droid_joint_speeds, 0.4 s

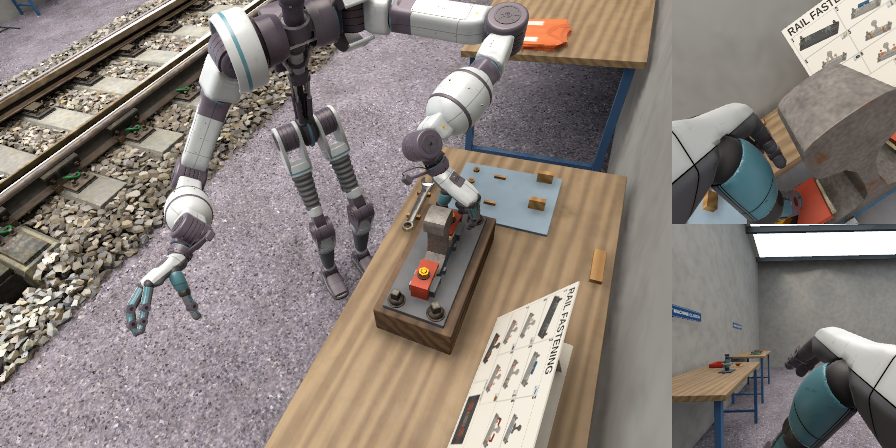R joints 3 35 22 115 -19 -47 90, 613 -670 274, 77 -22 -60, 21 -79 57, 119, tips 21 -14 152, 30 130 154, 6 130 155. L joints 100 40 -104 111 43 -86 111, 694 138 192, 0 0 -100, -85 -52 0, 19, tips 25 -32 153, 22 -89 154, 9 -54 93. Torso joints 521. Base. Camera 1362 -418 1112, -67 20 -71, 44 88 -17

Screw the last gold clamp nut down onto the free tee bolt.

[0.00, 0.00, 0.00, -0.01, 0.00, 0.00, 0.00, 0.00, 0.000, 0.000, 0.000, 0.000, 0.000, 0.000, 0.000, 0.000, 0.000, -0.03, 0.04, 0.01, 0.17, -0.04, -0.10, 0.09, 0.79, -0.005, 0.005, 0.000, 0.000, 0.000, 0.000, 0.000, 0.000, 0.000, 0.000, 0.000, 0.000, 0.000]
